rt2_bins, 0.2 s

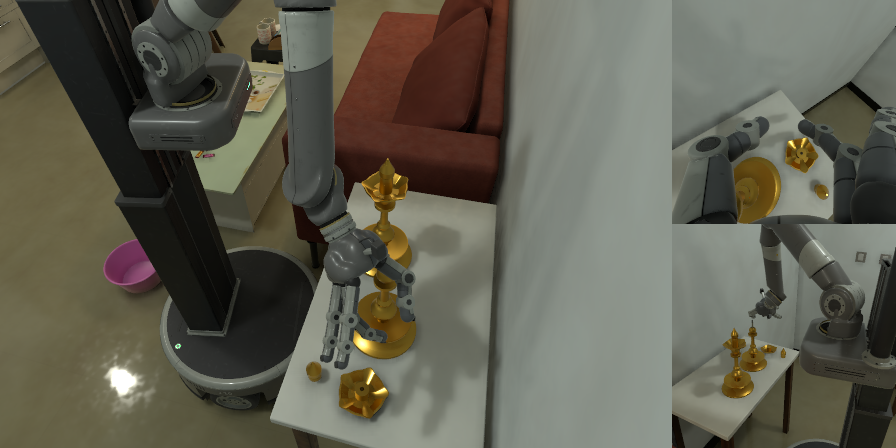R 506 -434 975, 51 -56 -66, -75 -67 -2, 39, tips 0 -32 175, 30 120 161, 0 30 178, -30 122 159. Base. Camera 466 -830 1672, -8 66 -74, 100 8 -4

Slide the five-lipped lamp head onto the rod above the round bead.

0 110 114 97 133 134 148 189 128 128 128 128 128 128 128 128 128 128 128 128 128 128 128
